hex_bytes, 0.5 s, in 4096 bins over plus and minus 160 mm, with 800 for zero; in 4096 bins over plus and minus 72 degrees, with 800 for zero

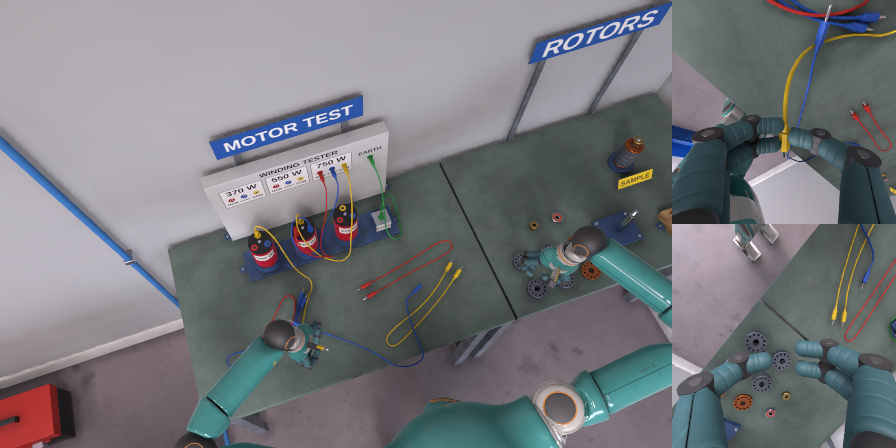R 459 1356 480, -22 98 2, -87 -20 45, 22, tips 0 -20 130, 12 19 130, -12 19 131. L -128 1422 311, 27 96 9, 31 -18 93, 4, tips 0 13 130, 12 -8 130, -12 -10 131. Base. Camera 1548, -5 90 43, 100 5 0

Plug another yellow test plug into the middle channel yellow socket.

800800800800800800D2E8008008008008008008008008006ECA1668D73E69735EFFF8007F17FC80080B7FB800802807800800800
